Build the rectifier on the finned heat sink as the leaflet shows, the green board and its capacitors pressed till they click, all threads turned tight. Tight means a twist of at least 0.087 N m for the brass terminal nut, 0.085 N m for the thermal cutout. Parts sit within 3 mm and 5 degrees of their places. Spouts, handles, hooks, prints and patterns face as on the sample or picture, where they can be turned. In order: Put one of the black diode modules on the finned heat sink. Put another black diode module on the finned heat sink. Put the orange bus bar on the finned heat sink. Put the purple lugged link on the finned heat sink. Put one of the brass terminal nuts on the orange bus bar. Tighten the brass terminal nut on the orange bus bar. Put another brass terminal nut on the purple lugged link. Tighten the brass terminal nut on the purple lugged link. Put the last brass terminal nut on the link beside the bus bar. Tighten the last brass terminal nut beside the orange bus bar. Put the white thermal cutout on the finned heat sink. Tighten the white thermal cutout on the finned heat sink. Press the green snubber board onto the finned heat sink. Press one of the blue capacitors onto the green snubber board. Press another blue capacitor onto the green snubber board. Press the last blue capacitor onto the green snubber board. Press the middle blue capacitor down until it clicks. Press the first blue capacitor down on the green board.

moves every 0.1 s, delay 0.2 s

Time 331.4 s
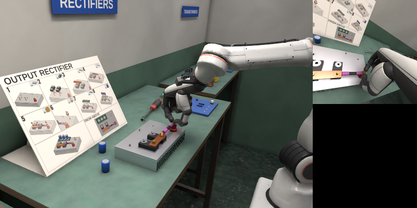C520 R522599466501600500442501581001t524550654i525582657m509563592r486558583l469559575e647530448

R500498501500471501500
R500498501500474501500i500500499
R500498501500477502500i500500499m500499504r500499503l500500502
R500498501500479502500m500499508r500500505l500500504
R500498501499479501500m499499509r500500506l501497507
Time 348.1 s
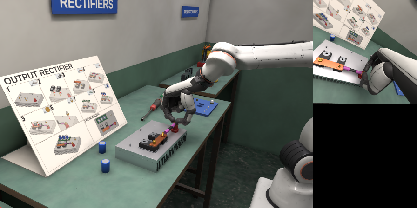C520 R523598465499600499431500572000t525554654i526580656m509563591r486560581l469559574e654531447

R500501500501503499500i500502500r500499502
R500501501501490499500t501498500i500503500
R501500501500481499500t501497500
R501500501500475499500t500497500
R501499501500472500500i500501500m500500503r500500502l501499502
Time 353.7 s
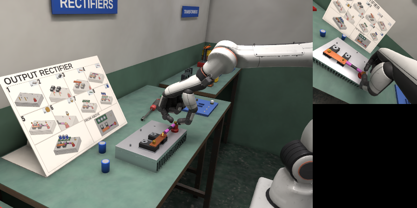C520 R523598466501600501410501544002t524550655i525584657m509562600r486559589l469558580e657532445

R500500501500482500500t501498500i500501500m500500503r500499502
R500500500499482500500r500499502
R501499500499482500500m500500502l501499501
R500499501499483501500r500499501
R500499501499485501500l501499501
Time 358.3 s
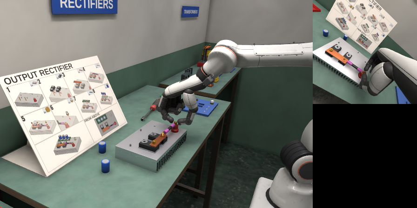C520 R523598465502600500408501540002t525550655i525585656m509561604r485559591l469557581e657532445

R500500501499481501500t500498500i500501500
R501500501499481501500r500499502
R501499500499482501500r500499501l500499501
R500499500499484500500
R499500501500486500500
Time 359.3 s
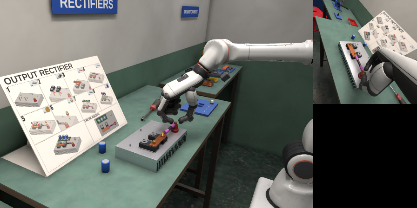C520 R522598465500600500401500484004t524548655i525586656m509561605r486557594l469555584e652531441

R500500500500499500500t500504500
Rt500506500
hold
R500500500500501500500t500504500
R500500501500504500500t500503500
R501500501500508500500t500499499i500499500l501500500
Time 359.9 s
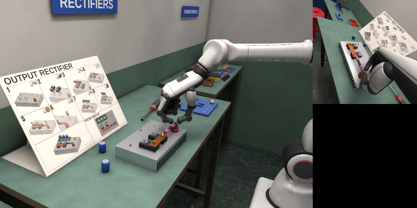C520 R522598465500600500402500483000t525553655i525586656m509561605r486557594l469555584e651531441

R501500500500512500500t500501498i500497499m500500498r500500498l501501499
R500500500500515500500t501503497i501496498m500499495r500500496l501501496
R500500500500518500500t501504498i501495498r500500496
R501499501501519501500t501505498m500500495r500500496l501501496
R500499501501521501500i500497499m500500495r500500496l501501497
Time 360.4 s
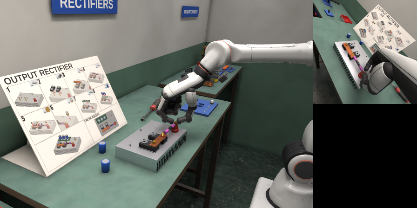C520 R522598465501600499400501500000t525554654i526583655m509561603r486557592l470556583e654531441

R500499500500522500500t500506498i500496499m500500495r500501496l501501497
R500499500500522500500m500500496r500501496l500501497
R500500500501523500500i501495498m500500496r500501496l500501497
R500500501501526500500t501507497m500501496r500501496l500501497
R500500501500529499500r500501496l500501497
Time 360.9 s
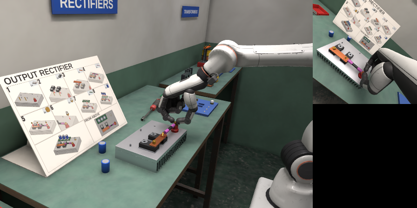C520 R523598465500600499408500538000t525555654i526581655m509561595r486558586l470558577e658532444

R500500501500530499500m500501497
R500500500501529499500t500505498i500496498m500501499r500501499
R500500500501525499500t500502499i500499499m500500501r500500501l500500501
R500500501500517499500t500499500i500501500
R500500501500503499500t500498500m500499501
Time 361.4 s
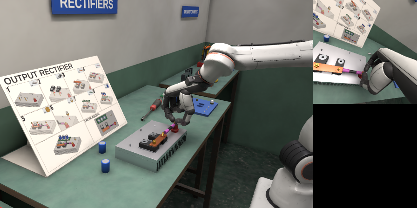C520 R523598465499600499439500580000t525555654i526581655m509562590r486559581l469559573e651531448

R500500501500491499500t500498500i500503500
R501500501500481499500i500501500
R501500501500475499500
R501499501500472500500t500498500m500500502r500499502l501499502
R501499501500472501500t500497500i500500501m500500507r499500505l501497504
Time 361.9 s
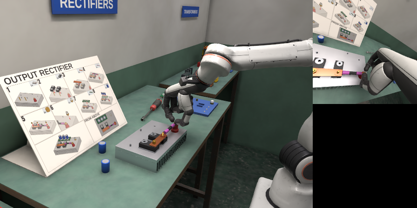C520 R522598465500600500439500579000t524553654i526583655m509561592r486558582l469559574e650530448

R501499501500474501500i500501501m500500509r500500505l500499503
R501499501499477501500m499500509r500499503l501497505
R501499501499479501500m499501506r500500503l501498504
R500499501500480501500m500500503r500500503l501498504
R500499500500481500500i499500500m500501502r500500503
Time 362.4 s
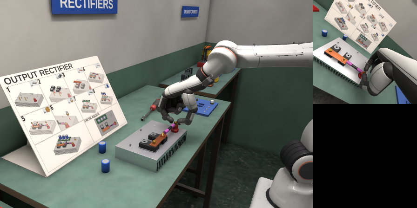C520 R523598465501600500409501542001t524550654i526584656m509561601r486558587l469557578e657532444

R501500500499481500500t500498500i499502500r500500503l500500502
R501500501499481501500r500500503l500501502
R500499501499482501500i500501500m500500501r500500503
R500499500499483500500
R500500500500485500500
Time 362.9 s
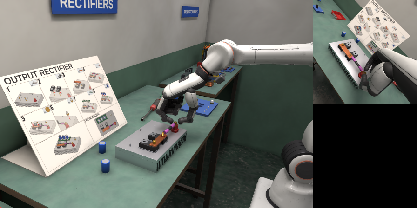C520 R522598465500600501400500506004t524549654i525586656m509562605r486557592l470555583e656532441

R500500501500489500500t500500501
R500500501499492500500
R501500501499496500500
hold
hold
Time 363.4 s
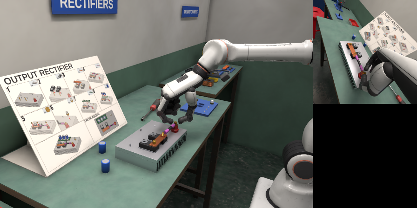C520 R522598466500600500402500481004t524548655i525586656m509562605r486557594l470555584e651531441

hold
R501499500500499500500t500505500
R501499500500498500500
R501499500500500500500
R501500500500502500500t500503500
R501500500500504500500t500503500
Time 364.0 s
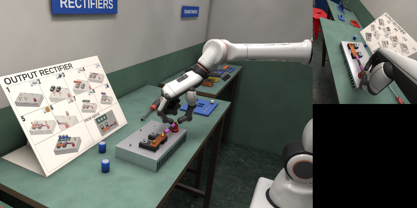C520 R522598466500600500402500479001t524552655i525586657m509562605r486557594l470555584e651531441

R500500500500506500500t500503500
R501499500500510500500t500499499i500499499
R501499500500514500500t500501498i500497499m500500498r500500498l500500499
R501500500500517500500t501502498i501496499m500500496r500500496l501501497
R500500500501518500500t501503499m500500495r500500496l501501496
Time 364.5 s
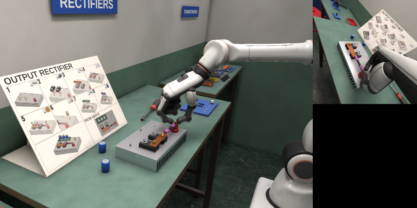C520 R522598465500600500401500489000t524554655i525586656m509562605r486557594l470555584e653531441

R500499501501519500500i500498499m500500495r500500496l501501496
R500499501500519500500i500498499m500500496r500500496l500500497
R500500500500519501500t500504498i500498499m500500496r499501496l500501497
R500500500501520500500i500498499m500500496r499501497l500501497
R501500500501521500500t501505498i500497499m500501496r500501497l500501497
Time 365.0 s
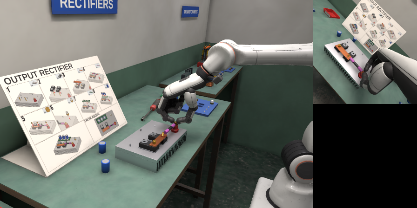C520 R523598466501600499403501523000t525555654i526582655m509562598r486557588l470557579e657532442

R500500500500522500500t502506498i501496499m500501497r500501497l500501497
R500500500500524500500t502506497m500501497r500501497
R500500500501527499500t502507497i501495498m500501497r500501497l500501498
R500500500501529499500m500501497r500501497l500501498
R500500500500528499500t501505498i500496498r500501499
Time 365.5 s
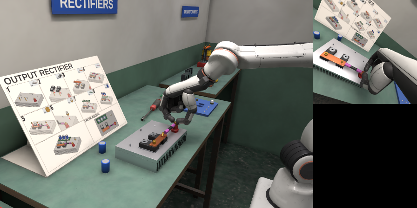C520 R523598465499600499420500560000t524555654i526581656m509563593r486559583l469558575e657532446

R500500500500523499500t500502499i500499499m500500501r500500501l500500501
R499500500500516499500t500499500i500501500m500499502
R500500501500503499500t500498500i500502500
R500501501500490498500t501497500i500503501
R501500501500480499500i500501500
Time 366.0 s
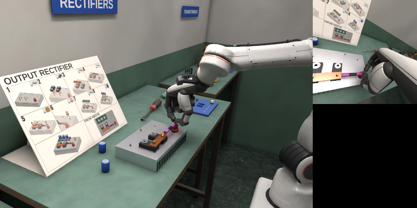C520 R523598465499600500454500589000t523555654i526581655m509563591r486559582l469559574e647530448

R501500501500474500500t500498500m500500502r500499502l501499501
R501499501500472500500t500497500i500500501m500499507r500498506l500499502
R501499501500472500500m500500509r500499506l501497505
R501499501500475501500m500500508r500499506l500499504
R501499501500477501500i500501500m500499505r500500506
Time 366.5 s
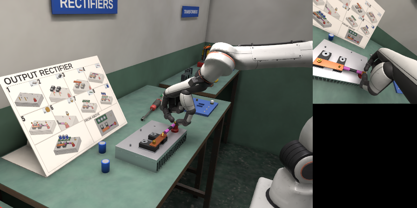C520 R523598465501600500425501566000t524551654i526583656m509562595r486558585l469558575e654531447

R501499501500479501500m499500503r500500503l501500502
R501499500499480501500m499500503r500500503l501500502
R501499500499481500500i499500500l500500502
R500500501499481500500t501498500i499501500l500500502
R500500501499481500500l500500502
